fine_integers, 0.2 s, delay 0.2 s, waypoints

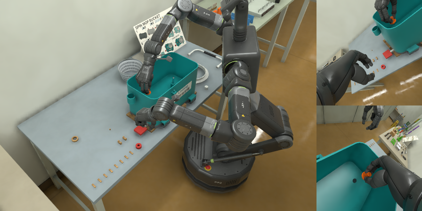R 483 184 904, -1 0 -100, 28 96 0, 7, tips 16 35 124, 24 58 125, 7 56 125, -10 42 56, -22 42 51. L 432 448 924, 0 0 -100, -85 53 0, 22, tips 15 -28 124, 23 -65 125, 6 -66 125, -10 -40 66, -22 -40 59. Base. Camera 260 1221 1848, 11 -70 -71, -99 -16 0
48309,18434,90404,-4393,-30988,2,688,1568,3494,12423,2352,5786,12506,655,5576,12532,-995,4215,5613,-2171,4154,5073,43238,44833,92443,-15210,27477,-19,2205,1479,-2843,12386,2348,-6532,12489,592,-6564,12504,-975,-4034,6591,-2157,-3952,5918,0,0,0

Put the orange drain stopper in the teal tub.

48278,18447,84093,-4557,-31003,-72,0,1676,5337,11774,2174,4864,12179,555,4476,11932,-1001,4275,5606,-2132,4155,5061,43197,44807,92455,-15418,27388,49,2115,1407,-2876,12388,2288,-6479,12484,590,-6569,12501,-977,-4038,6606,-2130,-3943,5861,-47,-53,3
